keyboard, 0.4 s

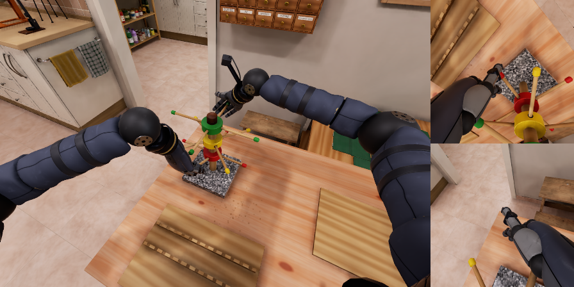R -11 426 551, -71 69 -10, 25 38 89, 0, tips 56 104 75, 21 106 124, 4 107 126, -13 107 121, -32 103 103. L -57 410 365, 54 42 73, 10 -90 43, 0, tips 56 -104 75, 21 -105 125, 4 -106 126, -12 -107 122, -32 -102 104. Base. Head -10 47. Camera 640, 0 73 68, 100 0 0

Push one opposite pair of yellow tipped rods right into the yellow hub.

R> d37 f3 w1 k13 e4 j2 L> a56 r15 s8 i15 e7 j17
